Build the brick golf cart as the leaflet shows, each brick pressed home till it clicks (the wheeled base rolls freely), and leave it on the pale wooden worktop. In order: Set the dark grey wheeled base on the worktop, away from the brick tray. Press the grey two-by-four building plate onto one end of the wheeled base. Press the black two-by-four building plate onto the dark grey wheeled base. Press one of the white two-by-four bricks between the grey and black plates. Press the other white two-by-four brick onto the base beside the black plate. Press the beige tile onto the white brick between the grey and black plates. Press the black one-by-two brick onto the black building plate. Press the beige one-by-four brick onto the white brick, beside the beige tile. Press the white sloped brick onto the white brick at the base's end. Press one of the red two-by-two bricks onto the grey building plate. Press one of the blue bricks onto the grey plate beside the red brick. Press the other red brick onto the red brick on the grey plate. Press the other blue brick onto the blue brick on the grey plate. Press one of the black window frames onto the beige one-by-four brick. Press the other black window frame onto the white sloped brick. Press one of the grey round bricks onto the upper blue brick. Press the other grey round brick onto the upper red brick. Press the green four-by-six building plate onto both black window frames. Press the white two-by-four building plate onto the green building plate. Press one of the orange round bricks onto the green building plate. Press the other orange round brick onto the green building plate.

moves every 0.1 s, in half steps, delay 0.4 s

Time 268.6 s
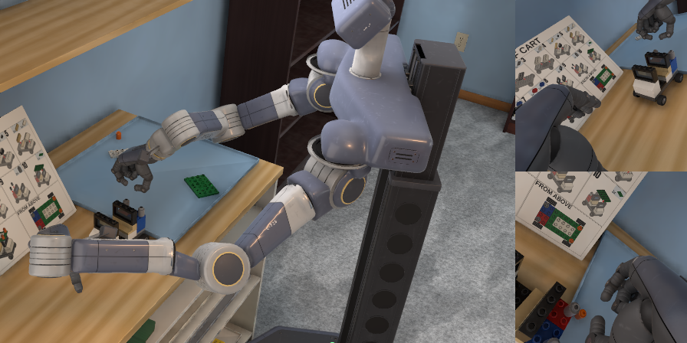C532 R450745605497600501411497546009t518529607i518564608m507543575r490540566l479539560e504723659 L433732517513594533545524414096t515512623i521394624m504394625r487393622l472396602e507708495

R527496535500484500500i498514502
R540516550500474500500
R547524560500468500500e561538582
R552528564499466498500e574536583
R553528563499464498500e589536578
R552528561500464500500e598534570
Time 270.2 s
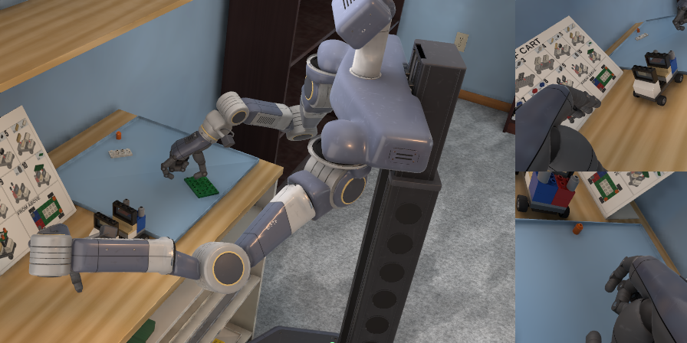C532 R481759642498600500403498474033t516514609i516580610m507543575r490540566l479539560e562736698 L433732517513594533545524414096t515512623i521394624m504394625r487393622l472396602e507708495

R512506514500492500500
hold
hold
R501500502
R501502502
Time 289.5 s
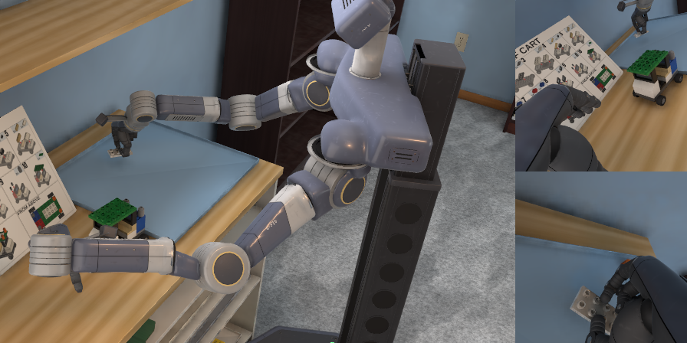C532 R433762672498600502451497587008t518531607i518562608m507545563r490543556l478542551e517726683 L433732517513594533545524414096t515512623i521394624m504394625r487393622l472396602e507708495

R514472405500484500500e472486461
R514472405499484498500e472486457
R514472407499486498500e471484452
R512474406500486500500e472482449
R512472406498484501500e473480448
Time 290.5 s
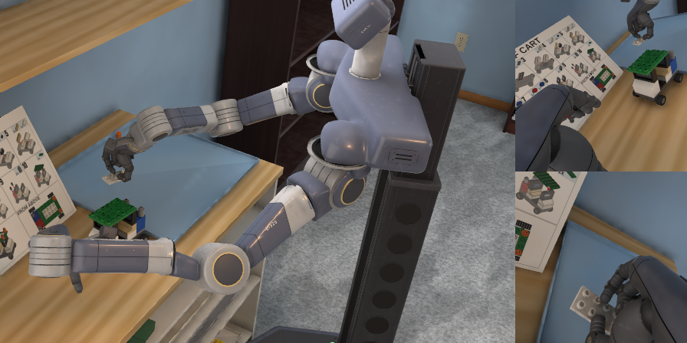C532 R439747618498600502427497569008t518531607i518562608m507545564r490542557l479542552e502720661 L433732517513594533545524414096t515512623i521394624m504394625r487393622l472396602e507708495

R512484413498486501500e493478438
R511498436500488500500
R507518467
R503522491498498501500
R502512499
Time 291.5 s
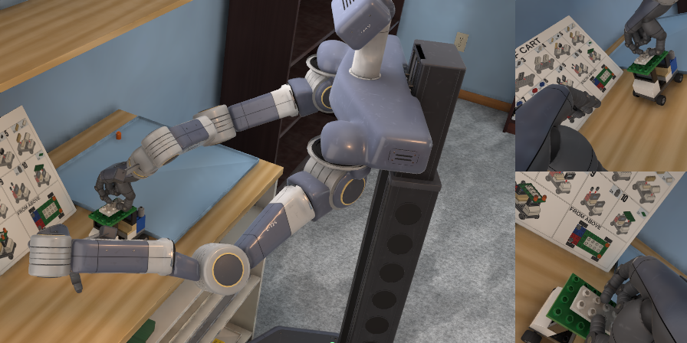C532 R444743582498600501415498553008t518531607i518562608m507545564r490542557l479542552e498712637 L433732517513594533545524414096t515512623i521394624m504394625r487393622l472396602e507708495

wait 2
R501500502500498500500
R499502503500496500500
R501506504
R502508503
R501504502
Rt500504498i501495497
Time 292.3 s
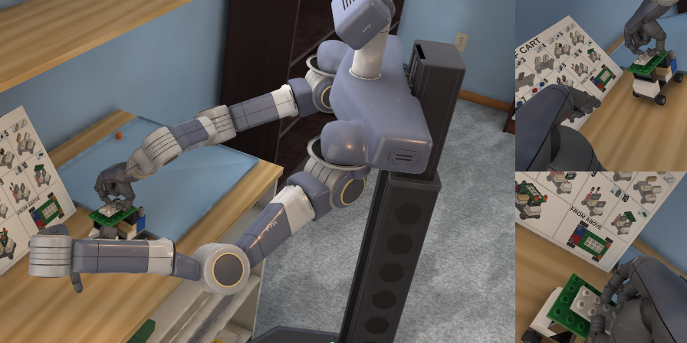C532 R444743582498600501415498552008t518531607i518562608m507545564r490542557l479542552e498713637 L433732517513594533545524414096t515512623i521394624m504394625r487393622l472396602e507708495

Ri501494497
Rt500505498i501493497m500500499l500500499
Rt500506497i502492496r500501499
Rt500507497
Rt500508496i502491495
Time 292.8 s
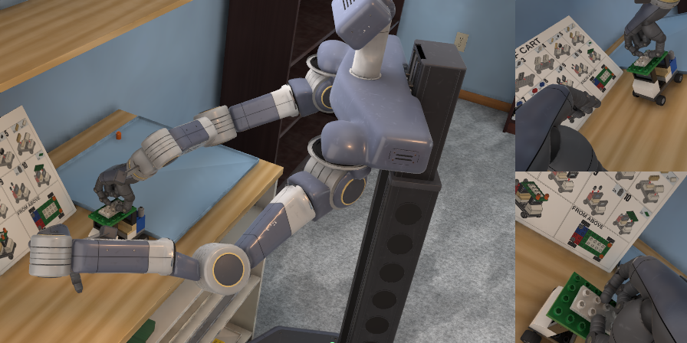C532 R443744582498600501414498551008t518531607i518562608m507545564r490542557l479542552e498713637 L433732517513594533545524414096t515512623i521394624m504394625r487393622l472396602e507708495

Rt500507497i501492496
Rt500505498i501494497
R503506501t500503498i501495498
R501514502
R502522503t500504498i501494497
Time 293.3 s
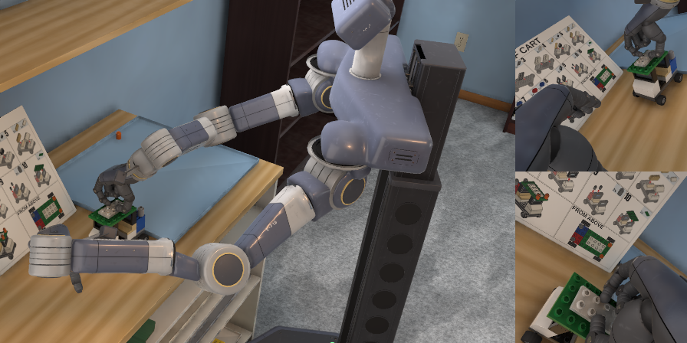C532 R443744582498600501414498552008t518531607i518562608m507545563r490543556l478542551e498713637 L433732517513594533545524414096t515512623i521394624m504394625r487393622l472396602e507708495

R502530503t500505498i501493497
R502536503t500506498i501492498
R502538503t500507497i501491497
R503536505t500508498i501490497
Rt501508498i502489497
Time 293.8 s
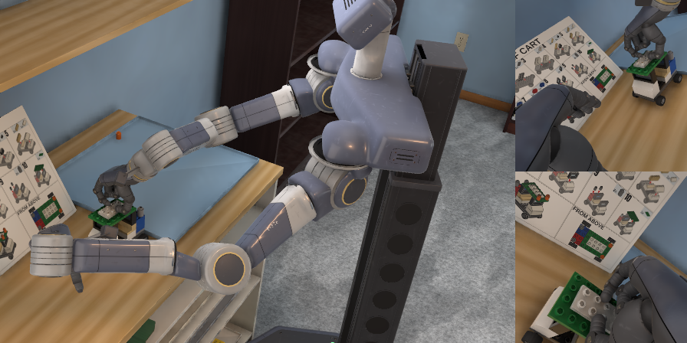C532 R443745582497600501414497551008t518531606i518563607m507545563r490543556l478542551e498714637 L433732517513594533545524414096t515512623i521394624m504394625r487393622l472396602e507708495

R503528508
R503520508
R502512506
R502506503
R502502503
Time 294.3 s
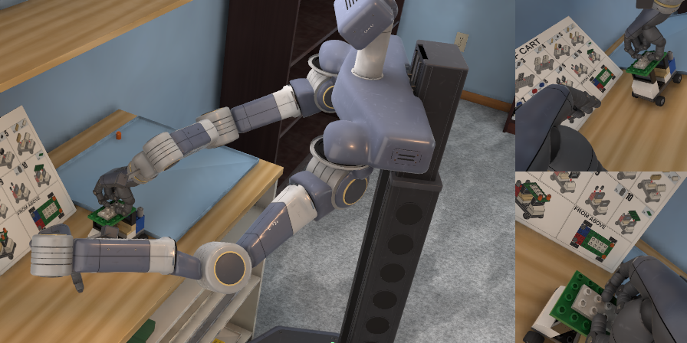C532 R443746581496600500414497551008t518531605i518563606m507545563r490543556l478542551e499715637 L433732517513594533545524414096t515512623i521394624m504394625r487393622l472396602e506708495

R503498505
hold
R504498502
hold
Rt500505497i501494497m500501499
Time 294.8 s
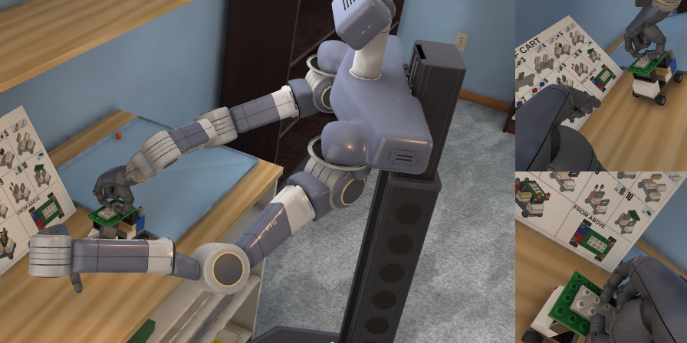C532 R443745582498600501414498551008t518530606i519562608m507545563r490543556l478542551e499714637 L433732517513594533545524414096t515512623i521394624m504394625r487393622l472396602e506708495

Rt500503498i500496498
Rt500501499i500499499m500499500
Rt500499500i500501500m500499501
Rt500497500i500502500
R501498502t500495501i500503500
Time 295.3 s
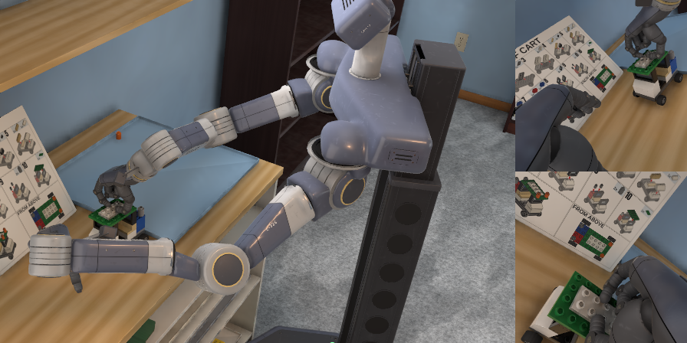C532 R443745582498600501414498552008t518530607i519562608m507545563r490543556l478542551e499714637 L433732517513594533545524414096t515512623i521394624m504394625r487393622l472396602e507708495

Rt500497500i500504500
Rm500499505r500498503l500500503
Ri499502500m500500506l500499503
R504496502t499500500m500500506r500497504
R504490502m500500505r500499505l501498505
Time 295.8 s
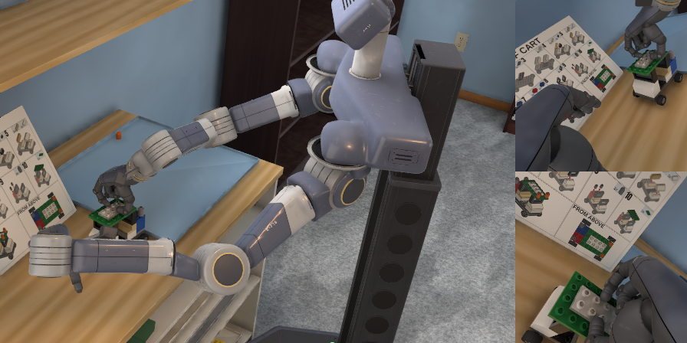C532 R443745582498600501414498552013t518527607i518565608m507544563r490543556l478542551e499714637 L433732517513594533545524414096t515512623i521394624m504394625r487393622l472396602e507708495

R501482502m500499504l500499503e493484500
R502472506m500500503r500500504l500500503
R503468515500498500500l500500502
R507482543500492500500r500500502
R510498574500486500500m500500501
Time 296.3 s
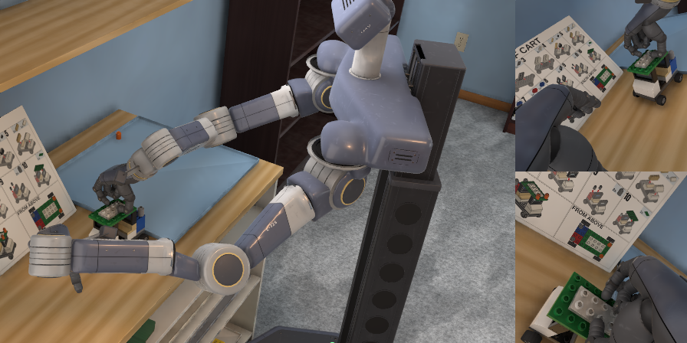C532 R443744582498600501414498552014t517526607i517567608m507544571r490540562l478540556e498714637 L433732517513594533545524414096t515512623i521394624m504394625r487393622l472396602e507708495

R511518591500482500500r500500501l501500501
R511534593500482500500e530540597
R512550588500484500500
R512562576500486500500
R507572555500490500500
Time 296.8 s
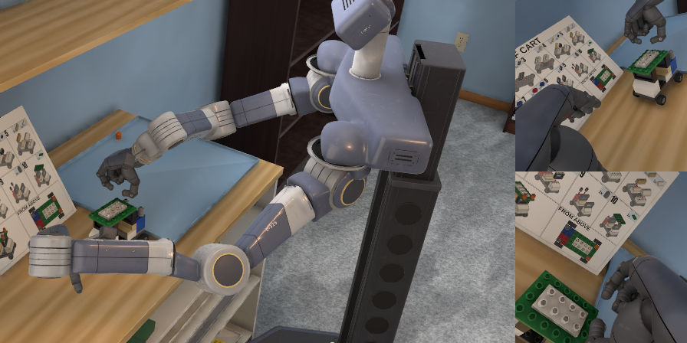C532 R445740593498600501411498545014t517526607i517567608m507544574r490540566l478539559e498714647 L433732517513594533545524414096t515512623i521394624m504394625r487393622l472396602e507708495

R504576536501494502500e544536534
R503564519e531524518
R503544508500498500500e519516507
R502522503
hold
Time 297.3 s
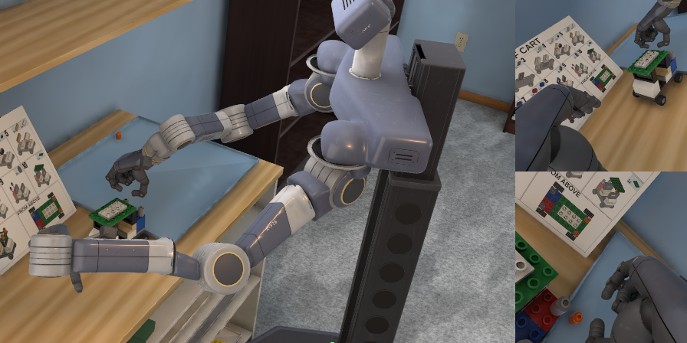C532 R447757613498600501406498533014t517526607i517567608m507544574r490540566l479539559e510727669 L433732517513594533545524414096t515512623i521394624m504394625r487393622l472396602e507708495

hold
hold
R500512493500502500500
R497526488
R498530489
R499528496
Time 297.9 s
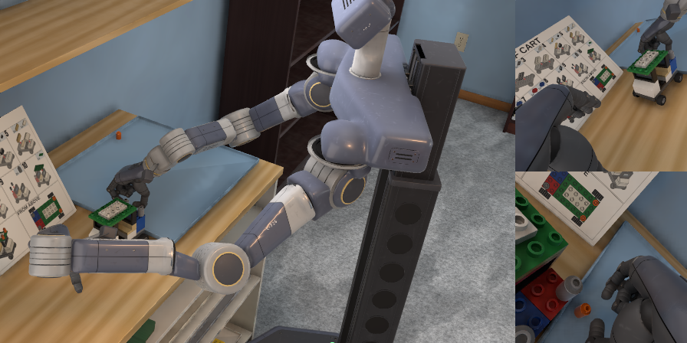C532 R447765615498600501405497531014t517526607i517567608m507544574r490540566l479539559e515731672 L433732517513594533545524414096t515512623i521394624m504394625r487393622l472396602e507708495

R502516499
hold
hold
Rt500505500i500495500
hold
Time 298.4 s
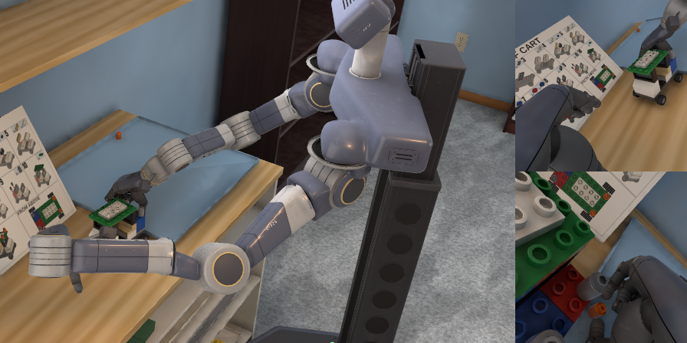C532 R446770613498600501405498532014t517526607i517567608m507544574r490540566l479539559e516733669 L433732517513594533545524414096t515512623i521394624m504394625r487393622l472396602e507708495

Ri501494500
Ri501494500
Rt501501500i501494500
Rt500502499i500499499
Rt500500498i500498498
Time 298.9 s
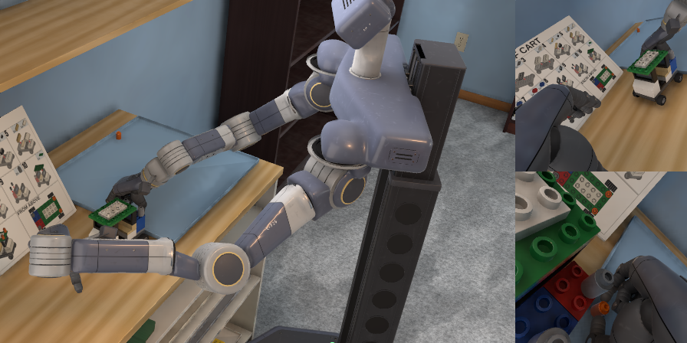C532 R446772613498600501405498532009t517530607i518564608m507544574r490540566l479539559e516733669 L433732517513594533545524414096t515512623i521394624m504394625r487393622l472396602e507708495

Rt500503498i500496497m500500497r500500498l500500498
Rt500504498i501494497r500500497
Rm500500497r500500497l501500497
Rt500505498i501493497m500500497r500500497
Rm500500497r500500497l501500498
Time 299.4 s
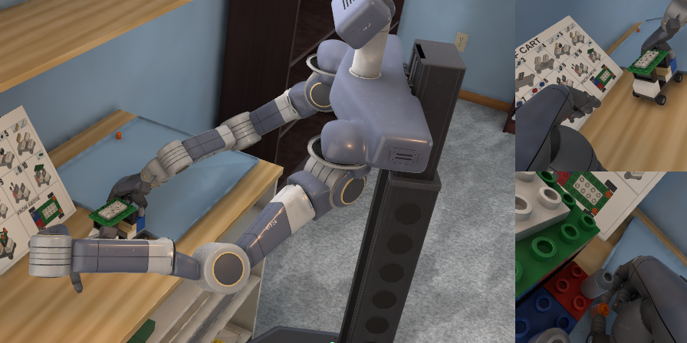C532 R446772613498600501405498532005t517531606i518559608m507544574r490540566l479539559e516733669 L433732517513594533545524414096t515512623i521394624m504394625r487393622l472396602e507708495

Rm500500497r500500497l500500498
Ri501492496m500500497r500500497l500500498
R501494502
R503486501500502500500m500500497r500501497l500501498
R503474501
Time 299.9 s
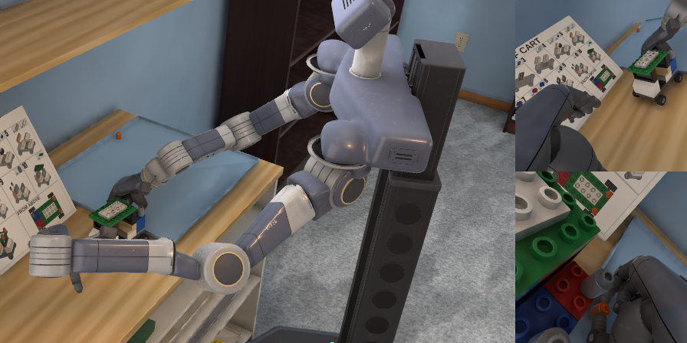C532 R446772613498600501405498532003t517533606i518559608m507544569r490540562l479540556e516733669 L433732517513594533545524414096t515512623i521394624m504394625r487393622l472396602e507708495

R501462502m500500497l500501498
R500440500e476474504
R499420496m500501498r499501499l500501499e466464499
R494412480e458458480
R489414462500502500500e452452460
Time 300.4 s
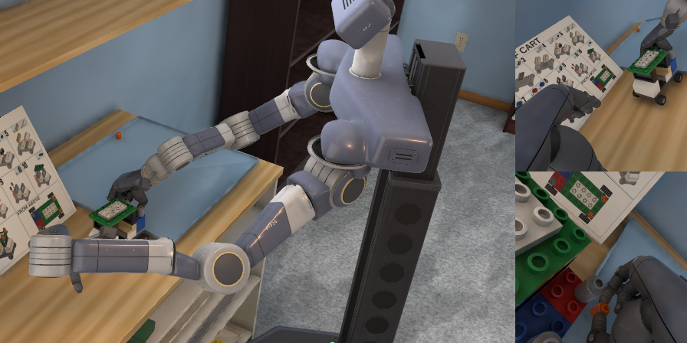C532 R446768612498600501406498533003t517533606i518559608m507544565r490541558l479541552e515732669 L433732517513594533545524414096t515512623i521394624m504394625r487393622l472396602e507708495

R481430441502506499500r500502499e451448439
R472450425502508499500e454448423
R470468414500508500500e464454412
R469480413500508500500e473456408
R471488416500506500500e483456408
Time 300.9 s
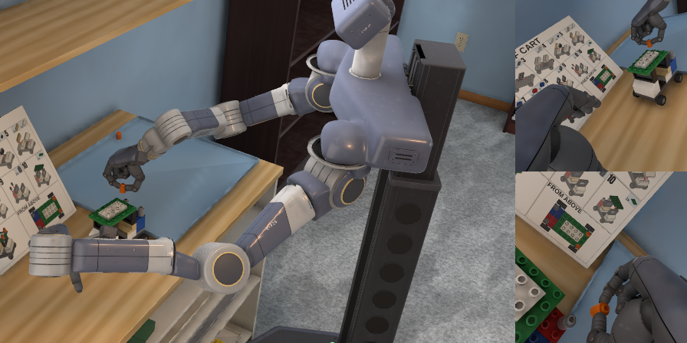C532 R444746606498600501406497534004t517533606i518559608m507545562r490542556l478542551e505723665 L433732517513594533545524414096t515512623i521394624m504394625r487393622l472396602e507708495

R474492424500506500500
R482504447
R491514475498502501500
R496512493
hold
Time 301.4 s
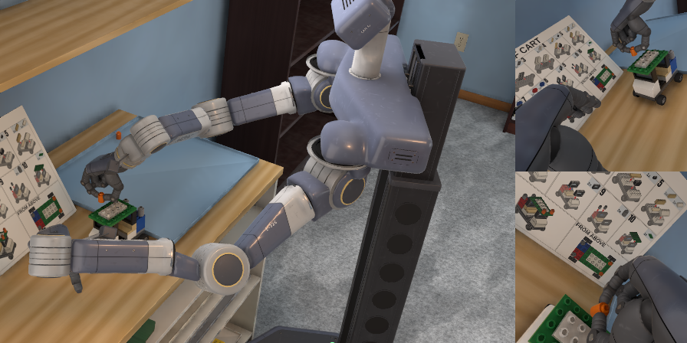C532 R435740582500600502409499541004t517533606i518559608m507545562r490543556l478542551e496709640 L433732517513594533545524414096t515512623i521394624m504394625r487393622l472396602e507708495

hold
hold
hold
R502502503
R501504504501500502500
R502506503
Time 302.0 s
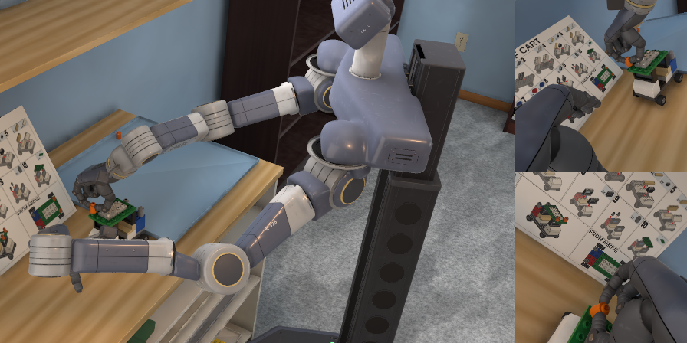C532 R433742576499600502409499542004t517533606i518559608m507545562r490543556l478542551e497706631 L433732517513594533545524414096t515512623i521394624m504394625r487393622l472396602e507708495

R502508503
R502506503
Rt500503499
hold
hold
hold
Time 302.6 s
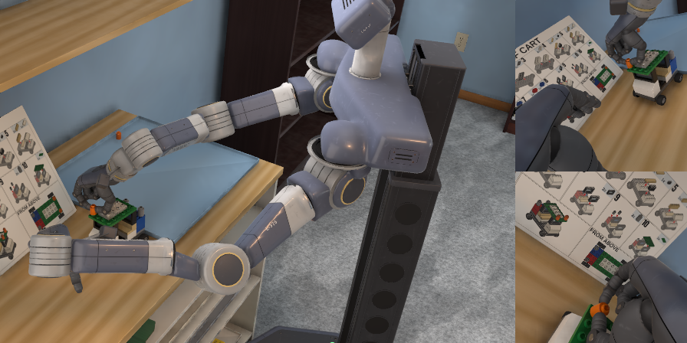C532 R433744577499600503409498542004t517533606i518559608m507545562r490543556l478542551e497707632 L433732517513594533545524414096t515512623i521394624m504394625r487393622l472396602e507708495

R503508501t500506497i502489494
R503514501
R503514501t500507497
hold
R502506503
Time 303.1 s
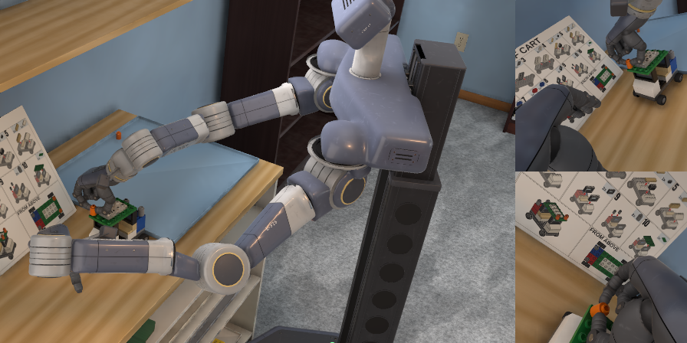C532 R433744577499600502409498542004t517533606i518559608m507545562r490543556l478542551e497707632 L433732517513594533545524414096t515512623i521394624m504394625r487393622l472396602e507708495

R502502503
R504500502
hold
R504498502
hold
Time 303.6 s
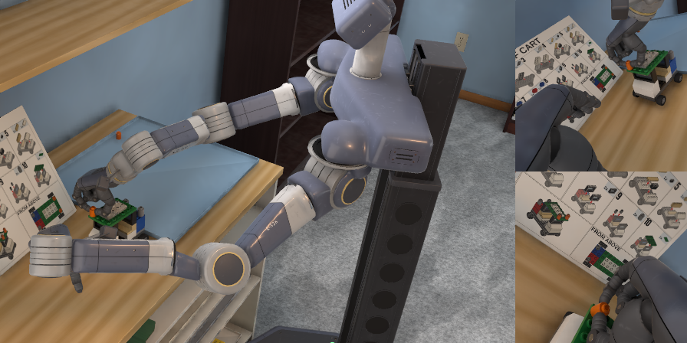C532 R432745576498600502409498542004t517533606i518559608m507545562r490543556l478542551e497708632 L433732517513594533545524414096t515512623i521394624m504394625r487393622l472396602e507708495

hold
Rt500505498i502491495
Rt500502499i501496498
Rt500499500i500501500
Rt500498500i500502500
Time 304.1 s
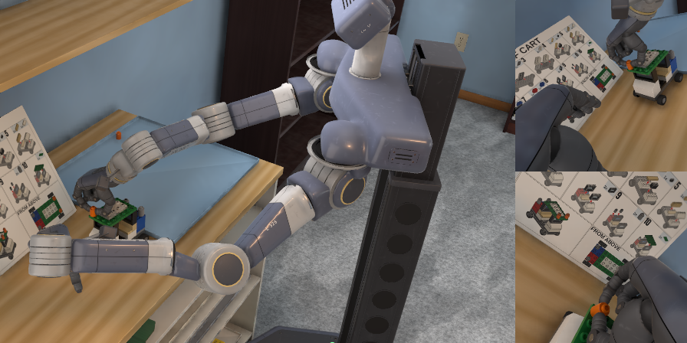C532 R433745577499600502409498542004t517533606i518559608m507545562r490543556l478542551e497708632 L433732517513594533545524414096t515512623i521394624m504394625r487393622l472396602e507708495

R501498502t500496500i499503500
Rt500495500i499504500
Rt500495500i499507499m500499505r500499502l500499503
Rt500498500i500505499m500498507r500498506
Rm500499509r500499504l501498506
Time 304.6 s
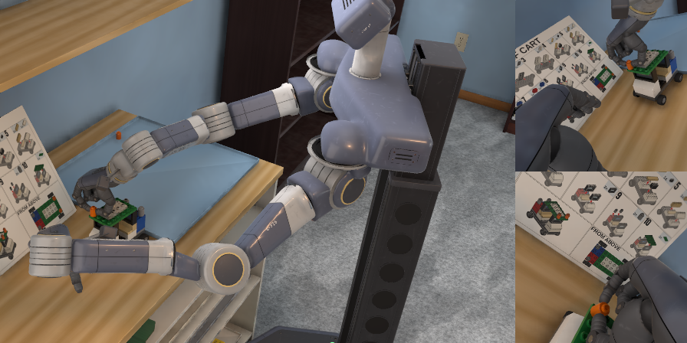C532 R433745577499600502409498542006t517531606i518561609m507545562r490543556l478542551e497708632 L433732517513594533545524414096t515512623i521394624m504394625r487393622l472396602e507708495

Rr500497504
Rm499501504r500498504l500500503
R502494503m499500502l500500502
R502486503m500500502
R504478502m500500501r500501501
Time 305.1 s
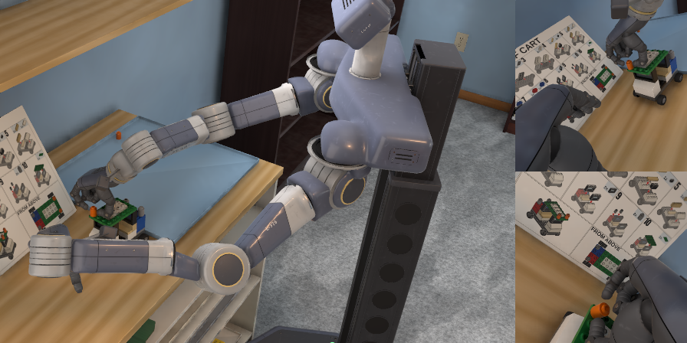C532 R433745576499600502409498542013t517527606i518567608m507543571r490541561l479540556e497708632 L433732517513594533545524414096t515512623i521394624m504394625r487393622l472396602e507708495

R504474502r500501501l500500501
R502472511r500501501
R500474522500498500500r500500501
R498490549500494500500r500500501
R498508578500490500500e499524579
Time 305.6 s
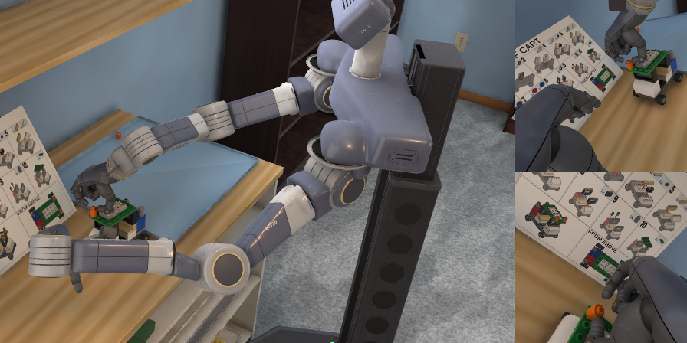C532 R433741577499600502409498542014t517527606i518567608m506543574r490540565l478539559e497707632 L433732517513594533545524414096t515512623i521394624m504394625r487393622l472396602e507708495

R496518596498488501500e506532594
R496520600498486501500e516534594
R496520600500486500500
R495520599500486500500
R495518599500488500500
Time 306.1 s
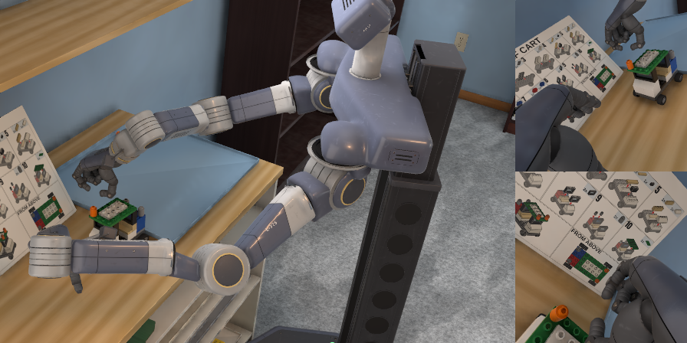C532 R432739590498600502407497537014t517527606i518567608m506543574r490540566l478539560e496708642 L433732517513594533545524414096t515512623i521394624m504394625r487393622l472396602e507708495

R496518600500488500500e538522576
R496520600500486500500e541520574
R496520600500486500500e544520564
R496520600500488500500e546518556
R496520600500488500500e546514551
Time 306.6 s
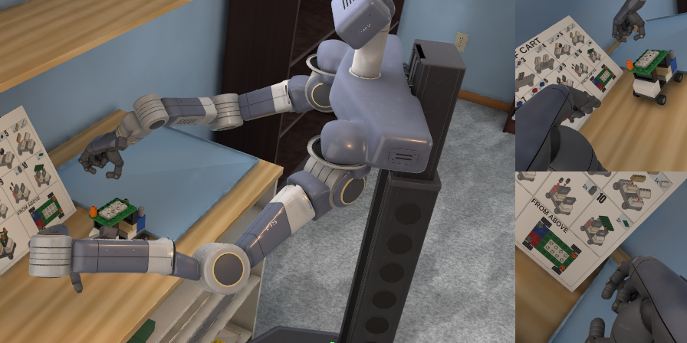C532 R430745617498600502403497525014t517527606i518567608m506543574r490540566l478539560e503718667 L433732517513594533545524414096t515512623i521394624m504394625r487393622l472396602e507708495

R496520600500486500500e544512545
R495520599498486501500e542508539
R494518600498488501500e537504535
R496518600500488500500e532502531
R496520600500486500500e528498527
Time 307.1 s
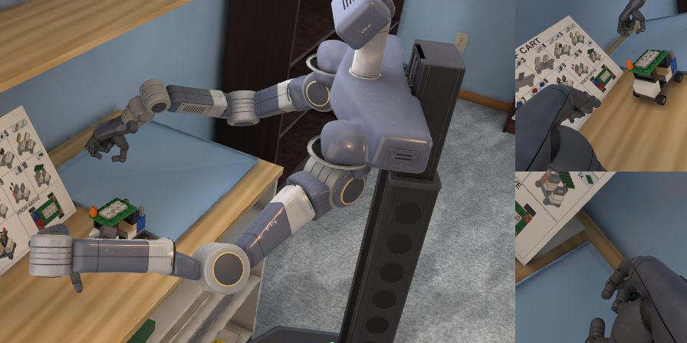C532 R429750642498600501401497513014t517527606i518567608m506543574r490540566l478539560e516723685 L433732517513594533545524414096t515512623i521394624m504394625r487393622l472396602e507708495

R495518599500486500500
R495518599500488500500
R496520600500488500500
R496520600501486502500
R495518599501486502500
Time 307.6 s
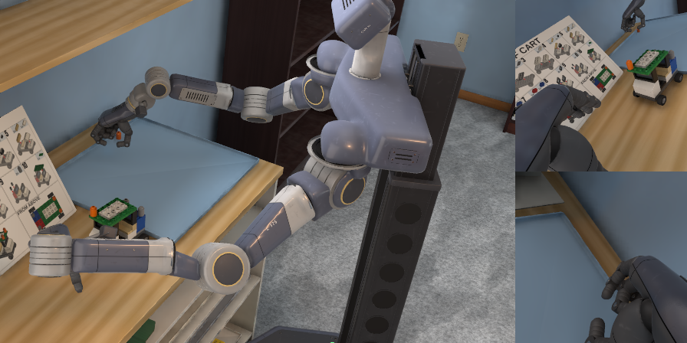C532 R427757673498600500400498499014t517527606i518567608m506543574r490540566l478539560e527724695 L433732517513594533545524414096t515512623i521394624m504394625r487393622l472396602e507708495

R495518594500488500500
R497516586500488500500
R498512566501490502500e478470503
R501508545501494502500
R501504523
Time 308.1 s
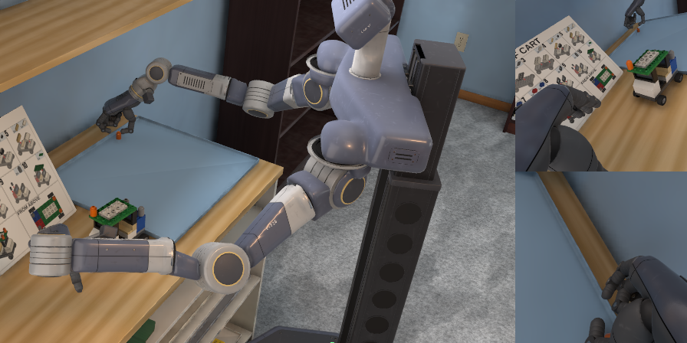C532 R425762698498600500401498488014t517527606i518567608m506543574r490540566l478539560e529722699 L433732517513594533545524414096t515512623i521394624m504394625r487393622l472396602e507708495

R502500506500498500500
hold
hold
hold
hold
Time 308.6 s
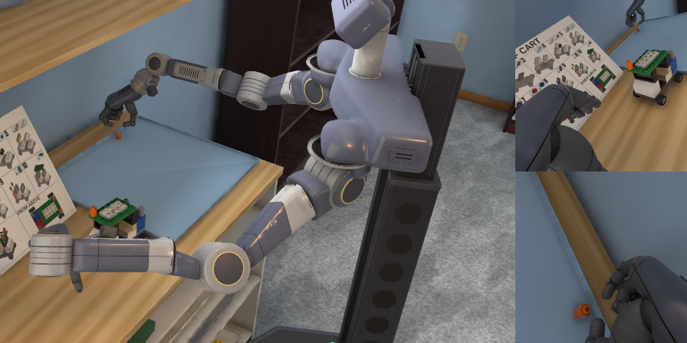C532 R424765714497600499402497480014t517527606i518567608m506543574r490540566l478539560e524716699 L433732517513594533545524414096t515512623i521394624m504394625r487393622l472396602e507708495

R506510491
R507524486
R507530488
R504526492503500501500
R502514496
R503504498500500500500
